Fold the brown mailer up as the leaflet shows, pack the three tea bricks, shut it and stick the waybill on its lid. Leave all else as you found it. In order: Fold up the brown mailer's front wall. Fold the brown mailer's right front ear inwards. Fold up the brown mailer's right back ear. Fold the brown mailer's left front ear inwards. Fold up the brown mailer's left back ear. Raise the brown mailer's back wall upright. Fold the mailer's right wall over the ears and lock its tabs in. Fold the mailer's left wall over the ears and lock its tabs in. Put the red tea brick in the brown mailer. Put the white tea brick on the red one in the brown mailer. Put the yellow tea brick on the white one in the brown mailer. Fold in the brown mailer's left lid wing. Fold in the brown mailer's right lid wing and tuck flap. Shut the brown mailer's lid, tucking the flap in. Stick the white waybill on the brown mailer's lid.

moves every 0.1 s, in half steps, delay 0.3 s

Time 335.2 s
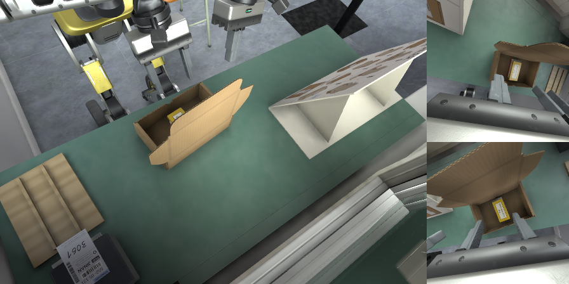C564 R487622341528592473414511450063e403580336 L518622361496592462428471437000e542589448

R508484480525530497500 L518488479496502512500
R506484483523528498500 L517488477496502512500
R506484483522528496497 L519488476496500512500
R508484480524530496500 L523490475495500510500
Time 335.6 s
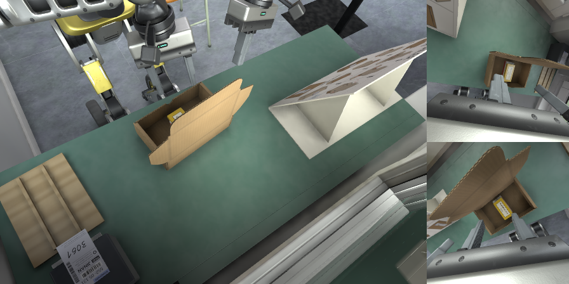C564 R489619337524596484406520473059e405581336 L522619357487590459430462439000e542590447

R508484480525530497500 L524492472495500510500
R508484480525528497500 L523494470
R508482482525528497500 L524496472499500503500
R508482482523530498500 L524500472
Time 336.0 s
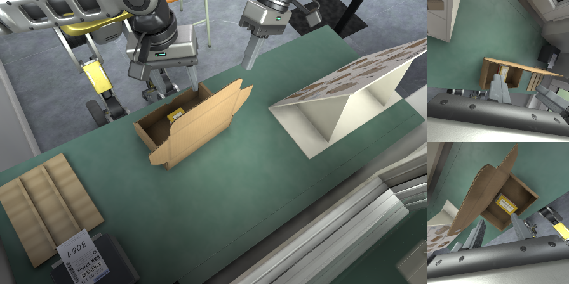C564 R490615332524597496403524499056e408582336 L526617352478587456434454441000e542592444

R508482482523530498497 L524506472498500501500
R508482480524530496500 L521516475
R508482480524528496500 L516524479
R508482482525528497500 L508532486
